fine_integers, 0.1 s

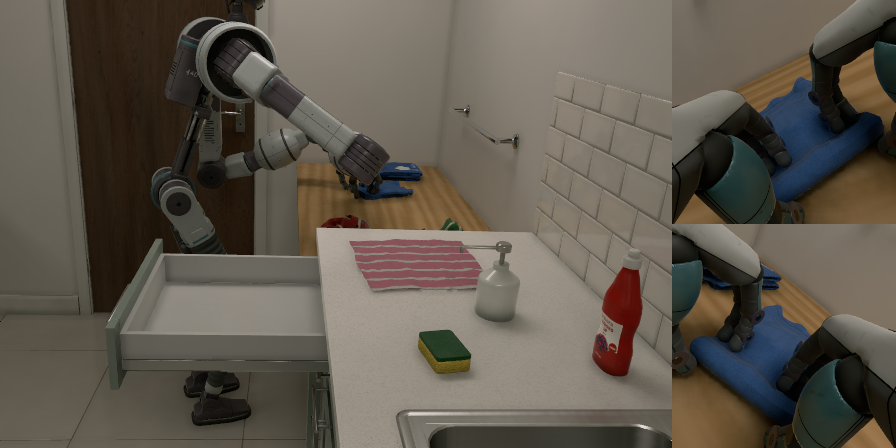R 577 -20 826, 13 14 -98, 97 19 16, 41, tips 22 28 153, 30 89 155, 6 90 154. L 584 91 827, 13 -16 -98, -96 23 -17, 42, tips 22 -28 153, 30 -90 154, 5 -90 154. Base. Camera -420 -2109 1503, 37 87 -33, 93 -38 5
57728,-1966,82610,19690,24182,3045,4093,2157,2799,15308,2973,8908,15454,586,8957,15445,58390,9102,82737,-19180,24641,-3296,4155,2180,-2793,15289,2990,-8972,15432,546,-9005,15421,0,0,0

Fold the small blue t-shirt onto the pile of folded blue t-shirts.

57643,-1999,82451,19739,24213,2998,3909,2160,2906,15309,2974,8693,15455,587,8757,15445,58404,9094,82707,-19187,24650,-3285,3613,2181,-3287,15277,2989,-8614,15416,549,-8762,15404,-8,-9,-2
